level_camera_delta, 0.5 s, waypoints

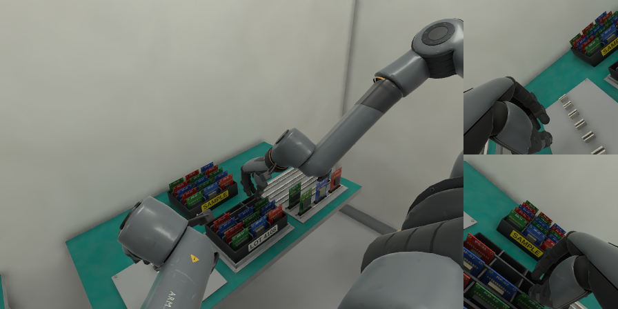R 18 523 650, -6 100 4, -67 -7 74, 8, tips 17 34 124, 25 59 125, 6 59 124, -13 40 66. L -196 466 388, -5 100 6, 63 8 -77, 10, tips 16 -34 123, 25 -60 124, 6 -60 124, -13 -40 67. Camera 643, -5 52 86, 100 9 0

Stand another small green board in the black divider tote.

R618506561500506498499t500501500i500500500m500499500r500500501 L500500500500500500499t500500500i500500500m500500500r500500500
